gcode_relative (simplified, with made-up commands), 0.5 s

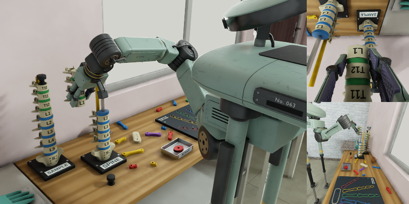R 634 240 335, 64 3 -77, -5 100 0, 45. Base. Camera -213 674 720, 68 -62 -39, -66 -75 3

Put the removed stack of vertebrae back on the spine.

G91 G1 X18.0 Y-45.6 Z68.7 A0.1 B-0.2 C1.8 S33.1
